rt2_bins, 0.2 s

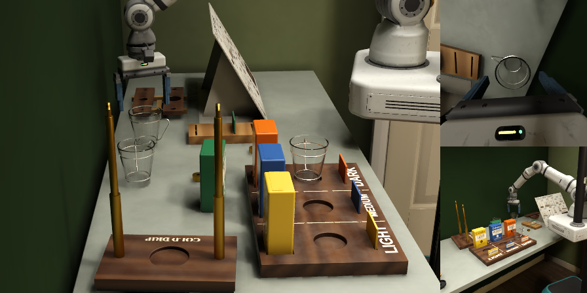R 675 251 119, 0 0 -100, 80 60 0, 110. Base. Camera 113 1782 685, 21 -90 -39, -97 -23 -1

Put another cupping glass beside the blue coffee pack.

0 127 128 113 128 128 128 0 128 128 128
